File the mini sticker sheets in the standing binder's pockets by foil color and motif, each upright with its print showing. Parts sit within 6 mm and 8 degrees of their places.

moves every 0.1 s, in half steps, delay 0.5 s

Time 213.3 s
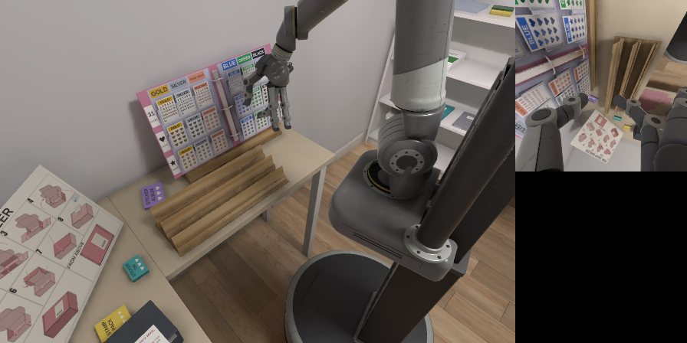C544 R496628461456589493564526428044t500465676i530625657m500533679r470623659e570514393

done
